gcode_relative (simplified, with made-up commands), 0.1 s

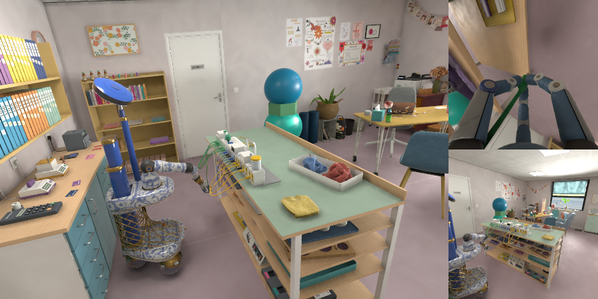R 562 373 373, 50 20 -84, -77 54 -34, 10, tips 0 -11 146, 12 6 146, -12 8 146. Base. Camera 282 -1806 1660, 20 91 -36, 97 -24 -8

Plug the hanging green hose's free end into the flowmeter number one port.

G91 G1 X0.0 Y0.0 Z0.0 A0.0 B0.0 C0.0 S12.7
M100 (index) -1.0 -1.0 -1.0
M100 (middle) 1.2 -0.7 -1.0
